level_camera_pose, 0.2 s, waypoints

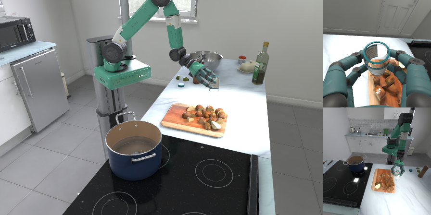R 272 504 1097, 74 48 -47, -44 -19 -88, 40, tips 19 -28 146, 18 28 146, -18 28 146, -18 -29 146. Camera 678, 0 51 86, 100 1 0
R568626524574548453456481412040t500500500i500500500m500500500r500500500

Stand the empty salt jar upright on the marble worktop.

R577631535574552458458488410026t500516495i500474492m500474492r500526492
